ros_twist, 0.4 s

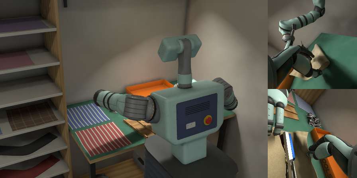R 503 -246 57, 3 2 -100, 78 63 4, 0, tips 13 33 105, 19 41 105, 4 37 105. L 407 -148 30, 3 -41 -91, -8 91 -41, 45, tips 13 -10 104, 17 -68 105, 3 -68 105. Base. Camera -899 811 1013, 78 -44 -44, -49 -87 2

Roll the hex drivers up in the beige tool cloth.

right_twist: {linear: {x: 0.000, y: 0.000, z: 0.000}, angular: {x: 0.00, y: 0.00, z: 0.00}}
right_gripper: {position: 0.000}
right_thumb: {thumb_x: 0.000, thumb_y: 0.000, thumb_z: 0.000}
right_index: {index_x: 0.000, index_y: 0.000, index_z: 0.000}
right_middle: {middle_x: 0.000, middle_y: 0.000, middle_z: 0.000}
left_twist: {linear: {x: 0.000, y: 0.000, z: -0.002}, angular: {x: 0.00, y: 0.00, z: 0.00}}
left_gripper: {position: 0.046}
left_thumb: {thumb_x: 0.000, thumb_y: 0.000, thumb_z: 0.000}
left_index: {index_x: 0.000, index_y: 0.000, index_z: 0.000}
left_middle: {middle_x: 0.000, middle_y: 0.000, middle_z: 0.000}
cmd_vel: {linear: {x: 0.000, y: 0.000}, angular: {z: 0.000}}
